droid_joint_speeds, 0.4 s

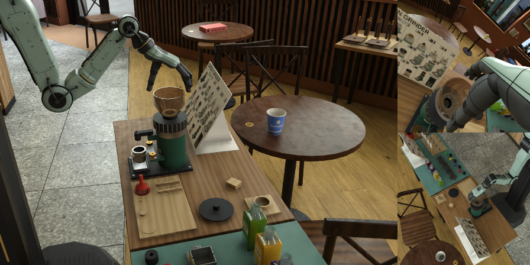R joints -2 5 130 -8 -99 8, 544 7 1135, 0 -1 -100, 98 -17 0, 115, tips 19 -15 147, 27 127 148, 6 127 149, -16 128 145. Torso joints 835. Base. Camera 327 -1311 1680, 21 85 -49, 97 -25 -1

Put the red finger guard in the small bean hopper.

[0.00, 0.00, 0.00, 0.00, 0.00, 0.00, 0.09, 0.000, 0.003, 0.000, -0.011, -0.003, 0.000, 0.001, -0.121, -0.039, 0.000, -0.097, -0.014, 0.000, 0.000, 0.000, 0.000]
